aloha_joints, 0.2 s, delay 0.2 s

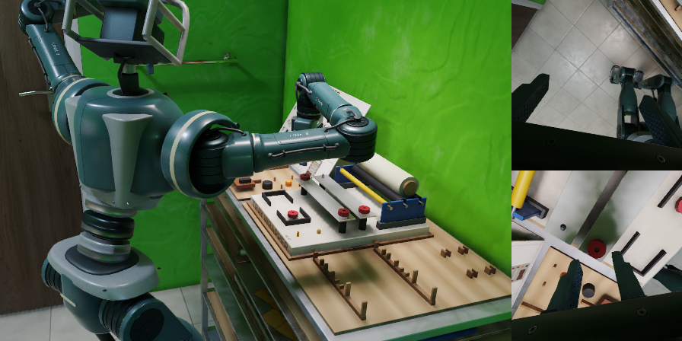R joints 96 42 -83 99 -84 100 132, 466 -179 147, 0 0 -100, -96 -28 0, 37. L joints 2 134 10 95 135 -96 10, 356 412 328, 0 0 -100, 0 -100 0, 110. Torso joints 359. Base. Camera -633 -933 640, 71 60 -37, 66 -75 3
[0.037, 2.332, 0.173, 1.654, 2.352, -1.674, 0.180, 1.00, 1.676, 0.727, -1.455, 1.728, -1.463, 1.740, 2.305, 0.33, 0.359, 0.000, 0.000, 0.000]

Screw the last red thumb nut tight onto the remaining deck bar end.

[0.037, 2.332, 0.173, 1.654, 2.352, -1.674, 0.180, 1.00, 1.729, 0.709, -1.423, 1.692, -1.417, 1.803, 2.300, 0.33, 0.359, 0.000, 0.000, 0.000]
